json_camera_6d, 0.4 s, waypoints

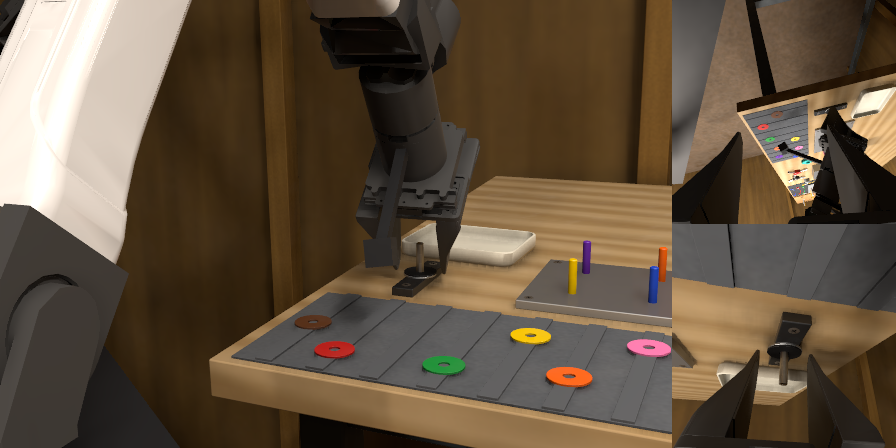R 77 33 803, 22 63 75, -94 -7 34, 42. L -223 -114 769, 55 83 6, 47 -37 80, 75. Camera 249, -3 -97 -24
{"right": {"position": [0.077, 0.033, 0.803], "rotation": [-0.265, 0.776, -0.572, -0.938, -0.070, 0.339], "gripper": 0.042}, "left": {"position": [-0.223, -0.114, 0.769], "rotation": [-0.690, 0.408, 0.597, 0.472, -0.372, 0.799], "gripper": 0.075}}

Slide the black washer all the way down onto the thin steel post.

{"right": {"position": [0.070, -0.032, 0.776], "rotation": [-0.264, 0.776, -0.572, -0.938, -0.070, 0.338], "gripper": 0.075}, "left": {"position": [-0.223, -0.114, 0.769], "rotation": [-0.690, 0.408, 0.597, 0.472, -0.372, 0.799], "gripper": 0.075}}
